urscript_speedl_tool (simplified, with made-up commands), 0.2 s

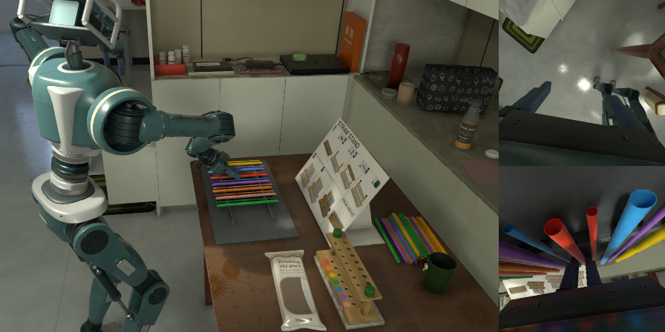R -4 977 1532, 76 64 14, -19 1 98, 14. L -518 670 1821, 0 100 0, 66 0 -75, 110. Base. Camera 1766, 2 52 85, 100 -4 0

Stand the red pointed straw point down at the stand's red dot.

right: speedl(in_tool([0.000, 0.000, 0.000, 0.00, 0.00, 0.00]), a=5)
right: rq_move(235)
left: speedl(in_tool([0.000, 0.000, 0.000, 0.00, 0.00, 0.00]), a=5)
left: rq_move(0)
set_base([0.000, 0.000, 0.00])
